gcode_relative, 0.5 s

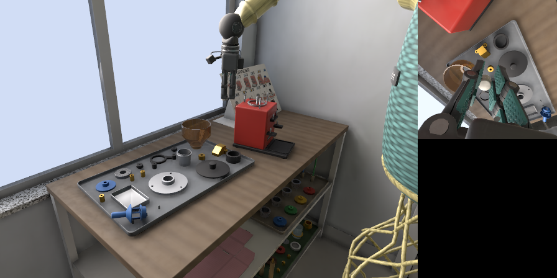R 659 -328 1049, 1 0 -100, -37 93 -1, 20. Base. Camera 301 628 1327, 38 -83 -42, -91 -42 1

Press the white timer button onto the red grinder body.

G91 G1 X-16.8 Y-103.9 Z22.5 A0.0 B0.4 C26.7 S11.5
